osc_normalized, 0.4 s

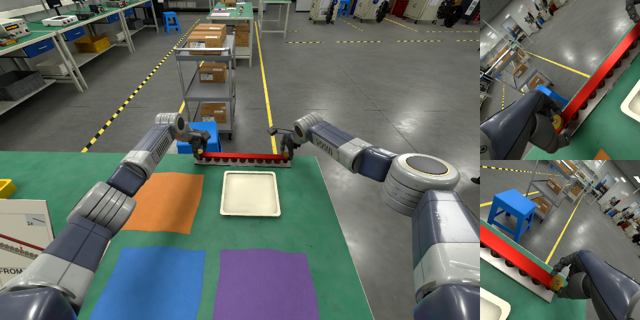R 747 -189 57, 0 0 -100, 100 -2 0, 3, tips 0 34 125, 30 59 125, 6 44 74, -10 41 66, -22 40 60. L 750 157 56, 0 0 -100, -94 34 0, 22, tips 15 -21 124, 15 -72 125, 6 -43 74, -10 -40 66, -22 -39 59. Base. Head 0 43. Camera 118 0 611, 73 0 -68, 0 -100 0

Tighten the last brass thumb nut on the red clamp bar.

[0.000, 0.000, 0.000, 0.000, 0.000, 0.000, 1.00, 0.038, -0.018, -0.004, -0.018, 0.013, 0.001, 0.000, 0.000, 0.000, 0.000, 0.000, 0.000, 0.000, 0.000, 0.000, 0.000, 0.000, 0.000, 0.000, 0.000, 0.000, 0.55, 0.000, 0.000, 0.000, 0.000, 0.000, 0.000, 0.000, 0.000, 0.000, 0.000, 0.000, 0.000, 0.000, 0.000, 0.000, 0.000, 0.000, 0.000, 0.000, 0.000]
